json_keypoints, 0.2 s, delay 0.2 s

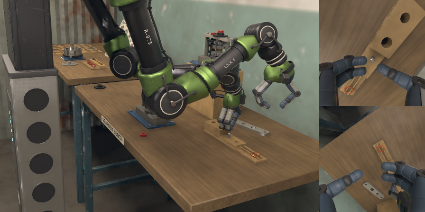R 571 -269 175, 0 0 -100, -91 42 0, 34, tips 0 -26 129, 12 25 130, -12 25 130. L 528 -117 53, -1 1 -100, 88 47 0, 18, tips 0 18 129, 12 -17 130, -12 -17 131. Base. Camera -230 -1048 529, 43 84 -32, 90 -44 3
{"right": {"points": [570.9, -268.6, 294.7, 595.3, -279.9, 174.7, 546.6, -257.2, 174.7], "thumb": [0.0, -25.7, 129.3], "index": [11.5, 25.1, 130.2], "middle": [-11.5, 25.1, 130.3]}, "left": {"points": [528.4, -118.3, 172.6, 544.5, -108.2, 52.6, 511.1, -125.9, 52.6], "thumb": [0.0, 17.9, 129.0], "index": [11.5, -17.0, 130.3], "middle": [-11.5, -17.1, 130.5]}, "base": [0.0, 0.0, 0.000]}

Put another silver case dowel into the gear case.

{"right": {"points": [571.7, -267.9, 297.2, 596.1, -279.2, 177.2, 547.3, -256.3, 177.2], "thumb": [0.0, -25.3, 129.1], "index": [11.5, 25.0, 130.2], "middle": [-11.5, 24.8, 130.4]}, "left": {"points": [532.1, -124.9, 168.4, 548.5, -115.8, 48.4, 515.2, -133.2, 48.5], "thumb": [0.0, 18.0, 129.0], "index": [11.5, -16.9, 130.3], "middle": [-11.5, -16.3, 130.1]}, "base": [0.0, -0.1, 0.000]}
